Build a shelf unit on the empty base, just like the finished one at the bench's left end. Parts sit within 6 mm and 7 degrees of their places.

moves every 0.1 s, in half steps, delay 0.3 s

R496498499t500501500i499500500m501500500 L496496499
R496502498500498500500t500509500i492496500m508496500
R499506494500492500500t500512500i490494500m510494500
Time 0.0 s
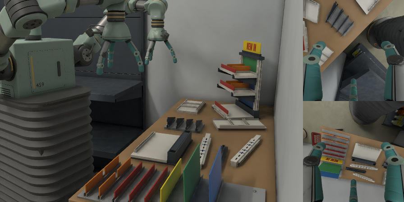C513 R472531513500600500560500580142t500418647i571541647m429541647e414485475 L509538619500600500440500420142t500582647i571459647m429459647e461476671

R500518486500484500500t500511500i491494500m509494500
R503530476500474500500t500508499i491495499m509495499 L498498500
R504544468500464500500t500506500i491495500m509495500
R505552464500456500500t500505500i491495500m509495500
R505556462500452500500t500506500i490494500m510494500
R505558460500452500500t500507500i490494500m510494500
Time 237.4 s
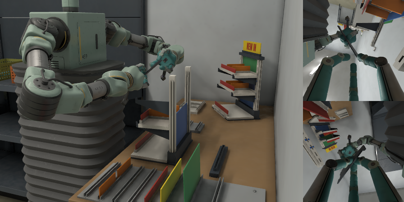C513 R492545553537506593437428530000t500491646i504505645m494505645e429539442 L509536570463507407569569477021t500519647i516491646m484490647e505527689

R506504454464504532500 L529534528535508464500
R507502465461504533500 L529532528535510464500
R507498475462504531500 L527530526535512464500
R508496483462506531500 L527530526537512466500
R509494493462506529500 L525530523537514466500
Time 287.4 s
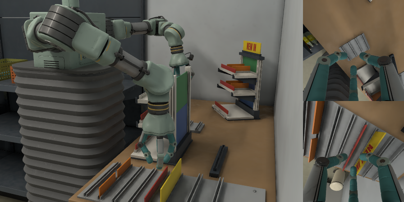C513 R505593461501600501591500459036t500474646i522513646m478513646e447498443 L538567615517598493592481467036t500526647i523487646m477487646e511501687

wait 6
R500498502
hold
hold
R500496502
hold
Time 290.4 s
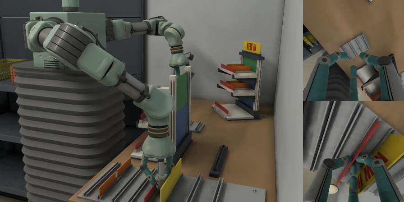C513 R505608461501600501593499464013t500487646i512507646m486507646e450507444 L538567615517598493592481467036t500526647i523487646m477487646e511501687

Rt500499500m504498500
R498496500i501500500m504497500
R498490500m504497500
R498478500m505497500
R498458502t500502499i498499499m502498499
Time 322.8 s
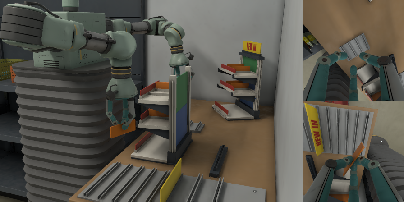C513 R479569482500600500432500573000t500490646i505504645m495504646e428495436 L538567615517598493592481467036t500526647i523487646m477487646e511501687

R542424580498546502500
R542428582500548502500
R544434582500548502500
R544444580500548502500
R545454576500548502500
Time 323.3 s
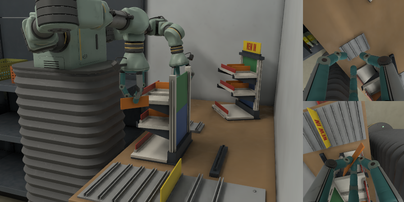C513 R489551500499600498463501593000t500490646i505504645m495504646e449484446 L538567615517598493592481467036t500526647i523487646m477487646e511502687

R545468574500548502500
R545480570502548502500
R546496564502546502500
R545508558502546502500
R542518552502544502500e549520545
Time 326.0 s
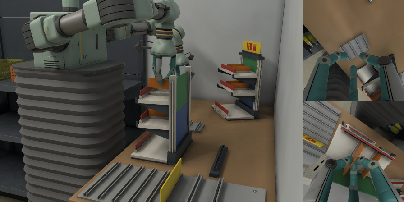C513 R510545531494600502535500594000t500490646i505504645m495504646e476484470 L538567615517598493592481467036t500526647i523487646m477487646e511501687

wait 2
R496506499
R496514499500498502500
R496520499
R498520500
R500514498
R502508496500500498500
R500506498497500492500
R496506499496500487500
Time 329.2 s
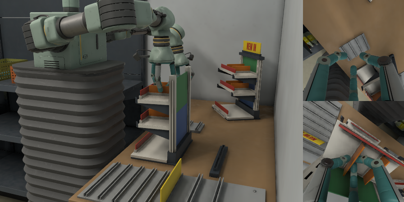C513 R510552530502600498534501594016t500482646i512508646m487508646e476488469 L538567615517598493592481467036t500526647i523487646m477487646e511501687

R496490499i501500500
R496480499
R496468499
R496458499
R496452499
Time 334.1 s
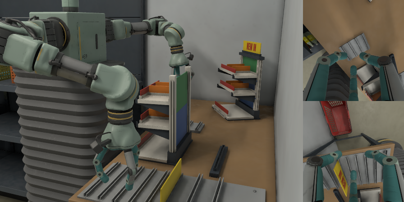C513 R481588430500600500453500588066t500459646i536520647m464521646e415504433 L538567614517598493592481467036t500526647i523487646m477487646e511501687

hold
B500500501
B500500506
B500500517
B500500531
B500501544
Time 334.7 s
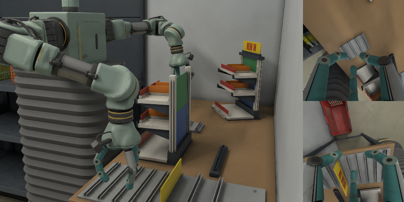C513 R482588430500600500452500588066t500459646i536520647m464521646e416504433 L538566615517598493593481467036t500526647i523487646m477487646e511501687

B499501555
B499501565
B499501573
B500501579
B499501583
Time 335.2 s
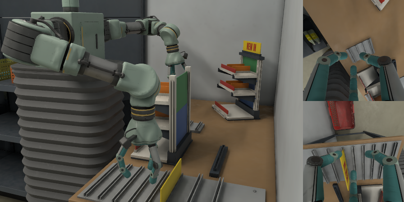C513 R501588441500600500441500581066t500459646i536520647m464521646e438504435 L532567631518598495596481480036t500526647i523487646m477487646e493501701

B499501585
B499501584
B500501581
B499501576
B499501569
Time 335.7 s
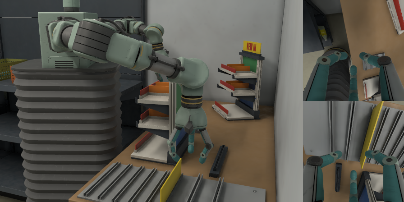C513 R532588467500600500423500564066t500459646i536520647m464521646e469504444 L515567659519598500598481504036t500526647i523487646m477487646e463501716

B499501560
B500501549
B500501537
B500500524
hold
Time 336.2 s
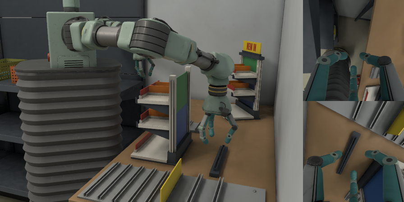C513 R555588500500600500410500543066t500459646i536520647m464521646e501504462 L491567682518598504594481528036t500526647i523487646m477487646e427501724

hold
hold
hold
hold
hold
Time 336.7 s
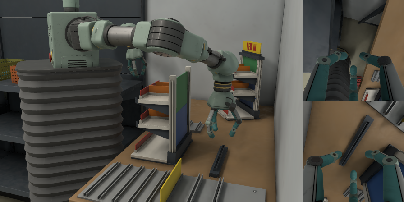C513 R561588511500600500407500536066t500459646i536520647m464521646e509504469 L484567687518598506592481535036t500526647i523487646m477487646e416501724

R496510499
R496526498
R495554495
R495576495
R493588495
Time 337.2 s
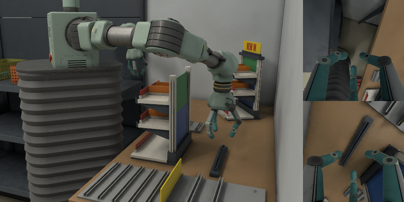C513 R561589511500600500407500536066t500459646i536520647m464521646e509505469 L484567687518598506592481535036t500526647i523487646m477487646e416501724

R495586495498502498500
R494574497
R496560499
R496544499
R498528500
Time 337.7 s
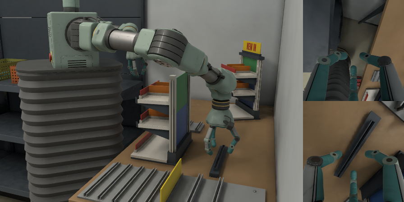C513 R560605510500600500407500536066t500459646i536520647m464521646e511511471 L484567687518598506592481535036t500526647i523487646m477487646e416501724

R498514500
hold
hold
hold
R498498500
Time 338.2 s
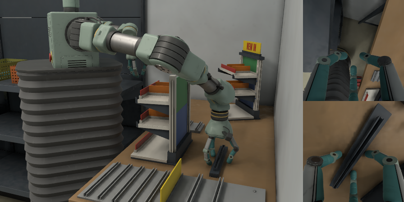C513 R560613510501600500407501536066t500459646i536520647m464521646e512516473 L484567687518598506592481535036t500526647i523487646m477487646e416501724

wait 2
Rt500508500i493496500m507496500
Rt500511500i490494500m510494500
Rt500511500i490494500m510494500
Rt500511500i490494500m510494500
Rt500511500i490494500m510494500
Rt500499500i496497500m510494500
Rt500503498i497497498m503497498
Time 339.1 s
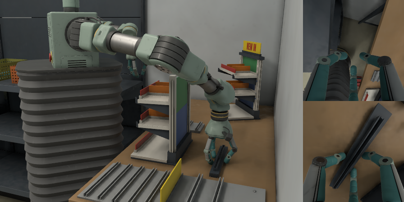C513 R560613510501600500407501536045t500470646i527515646m473515646e512516473 L484567687518598506592481535036t500526647i523487646m477487646e416501724

Rt500507496i494495496m505495496
Rt500513495i491493495m506494495
Ri492493496
Rt500512496i493492497m506492497
Ri495492497
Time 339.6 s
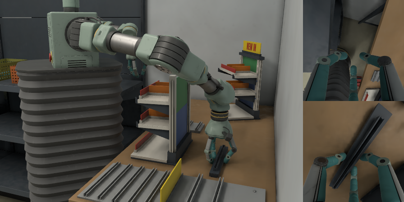C513 R560613510501600500407501536036t500471646i521513646m480513646e512516473 L484567687518598506592481535036t500526647i523487646m477487646e416501724

R498492500m505492497
R498486500
R498474500i492494496m508494496
R498460500
R498448500
R498442500t500511497i495493498m505492497
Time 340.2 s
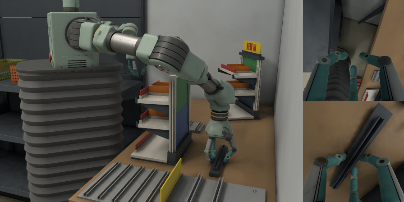C513 R560612510501600500407501536034t500472646i519513645m481513645e512515473 L484567687518598506592481535036t500526647i523487646m477487646e416501724

R498448500
R498458502
R498472502i495493497m505494497
hold
hold
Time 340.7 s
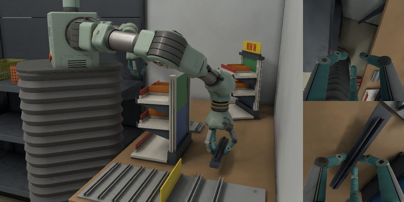C513 R560603510501600500407501537031t500472647i516513645m483513644e510511470 L484566687518598506592481535036t500526647i523487646m477487646e416501724

R498496500
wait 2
R498492500e507492507 L498494500
R498482500e505480507 L498482500e504484499
R498464500e505466505 L498464500e504470501
R498444500e504452502 L498446500e504452501
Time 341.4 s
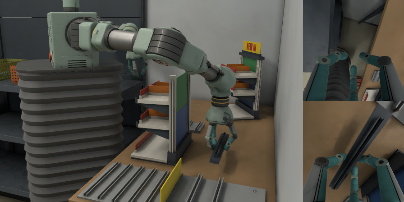C513 R560600510501600500407501536031t500472647i516513644m484513644e510510470 L484567687518598506592481535036t500526647i523487646m477487646e416501724

R498432500e502442502 L496434499e504444501
R498432500e504440502 L496434499e504440501
R498434500e503440504 L498434500e504438501
R498438500e505442505 L498440500e504438501
R498440500e503444504 L500442500e504442501
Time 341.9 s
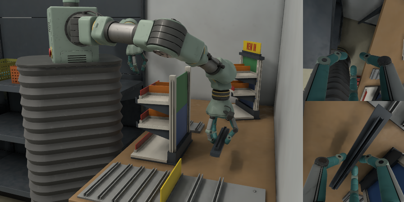C513 R560593510501600500407501536031t500472647i516513644m484513644e510503470 L484559687518598506592481535036t500526647i523487646m477487646e416495724

R496442499e503444504 L498444500e504444501
R496448499e505446507 L498450500e504448501
R496462499e507458507 L498462500e506456501
Rt500511496i496493497m504493498
L496494499
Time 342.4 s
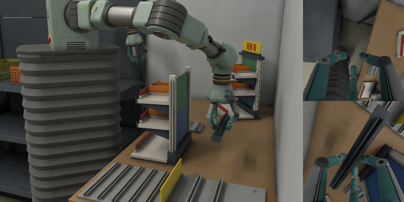C513 R560579510501600500407501536030t500472647i516513644m484513644e510488470 L484545687518598506592481535036t500526647i523487646m477487646e416480724

hold
hold
hold
hold
R494486503
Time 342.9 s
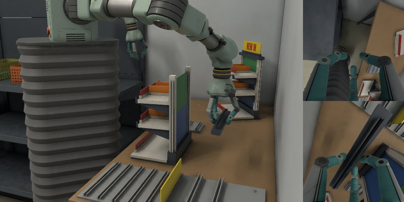C513 R560576510501600500407501536030t500472647i516513644m484513644e510485470 L484543687518598506592481535036t500526647i523487646m477487646e416477724

R489472507
R480448516
R471424521
R458404529
R451392534
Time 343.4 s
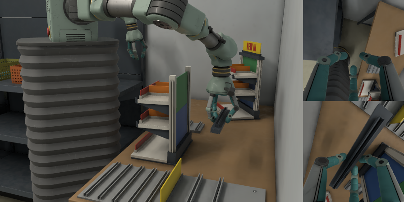C513 R559574510501600500407501536030t500472647i516513644m484513644e510485470 L484542687518598506592481535036t500526647i523487646m477487646e416477724

R443386537498500500500
R440386541
R436390542496500499500e492456497
R432396546
R425404551496500499500
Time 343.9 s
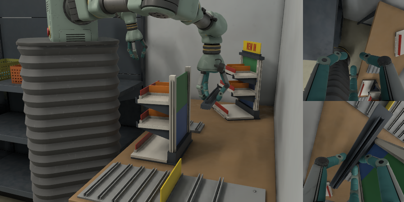C513 R549552517502600499407502536030t500472647i516513644m484513644e505476465 L483542687518598506592481535036t500526647i523487646m477487646e416477724

R420412554496500498500
R420428556496498498500
R425444553496498498500
R440464543
R456480533496500499500
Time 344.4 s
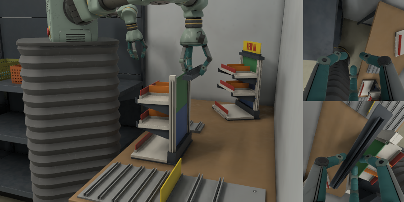C513 R536535527503600497407504536030t500472647i516513644m484513644e504470465 L484542687518598506592481535036t500526647i523487646m477487646e416477724

hold
R489496509
hold
hold
hold
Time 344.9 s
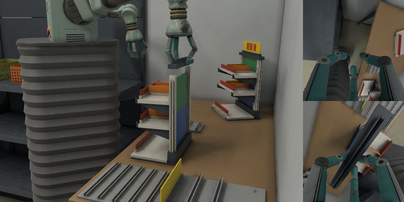C513 R526529534504600494407506536030t500472647i516513644m484513644e507465469 L484542687518598506592481535036t500526647i523487646m477487646e416477724

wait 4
L498498500
Ri497492498
hold
hold
R496506498501500496500i495494497
R496514499501498494500
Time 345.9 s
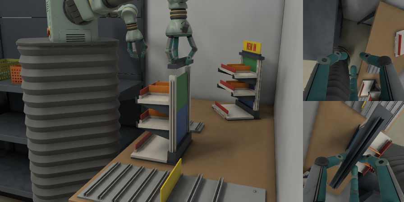C513 R526529534504600494407506536030t500472647i516513644m484513644e508465469 L484542687518598506592481535036t500526647i523487646m477487646e416477724

R496522498
R496520498
R497514494
R495508491
R495506491504500499500
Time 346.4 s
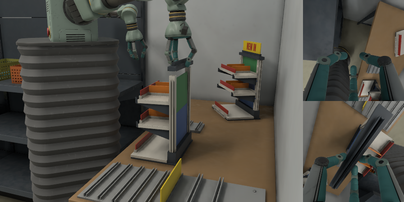C513 R526531534506600495407508535030t500472647i516513644m484513644e507467469 L484542687518598506592481535036t500526647i523487646m477487646e416477724

R495506493506500497500
R497508496506500497500
R499510496506500497500
R500510498
R502508498
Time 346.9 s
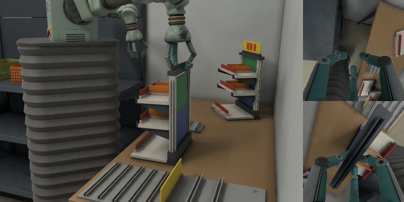C513 R526534533507600497407508535030t500472647i516513644m484513644e505469466 L484542687518598506592481535036t500526647i523487646m477487646e416477724

R500504500
hold
hold
hold
hold
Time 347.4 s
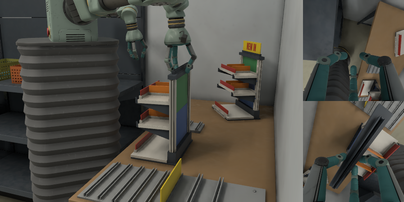C513 R526536533508600499407508535030t500472647i516513644m484513644e505471465 L484542687518598506592481535036t500526647i523487646m477487646e416477724

hold
hold
hold
Ri497493498m505493497
R499498496
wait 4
Rt500506498i498496499m503497499
Rt500500499i499500500m501500500
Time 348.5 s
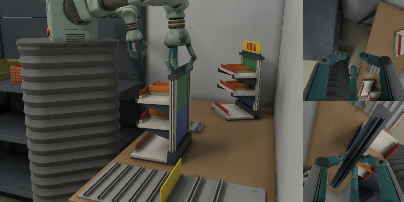C513 R526536532508600499407508535031t500472647i516514645m484514645e504471465 L484542687518598506592481535036t500526647i523487646m477487646e416477724

Rt500498500i501501500m499501500
Rt500497500i503501500m497501500
Rt500496500i504501500m496501500
Rt500493500i511504501m489504501
Ri515504501m485504501
Ri516504501m484504501
R498498500i508501501m492501501
Ri502500501m498500501
R498496500
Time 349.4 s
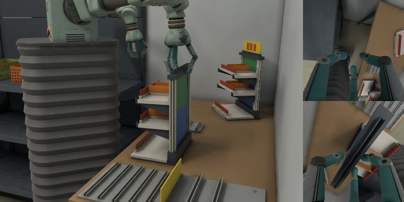C513 R526536532508600499407508535049t500464647i525518645m475518646e504471465 L484542687518598506592481535036t500526647i523487646m477487646e416477724

R496490499
R496480499m501500500
R494466499
R494458499e499476506
R494452501
